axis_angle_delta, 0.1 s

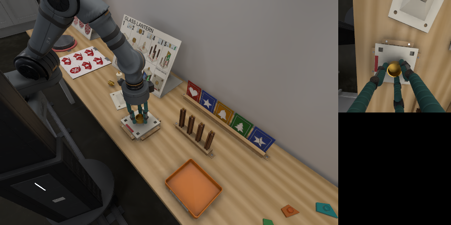R -44 -449 843, 1 0 -100, 94 -33 0, 41. Base. Camera -571 -370 1490, 60 -25 -76, -36 -93 2

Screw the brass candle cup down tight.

position: 0.0 0.0 0.0; rotation: 0.02 0.02 -1.00 25.5; gripper: 3.1
base: 0.0 0.0 0.0
